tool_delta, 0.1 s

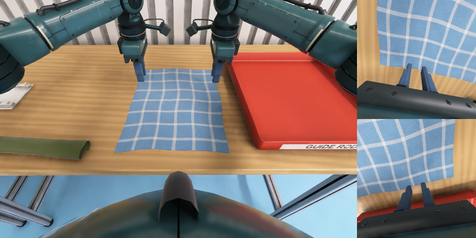R 117 321 467, -1 100 1, 2 -1 100, 24. L -118 321 472, 0 100 0, -2 0 -100, 25. Base. Head 0 49. Camera 375, 0 75 66, 100 0 0

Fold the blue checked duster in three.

R507502526500500500516 L498497525500500500515
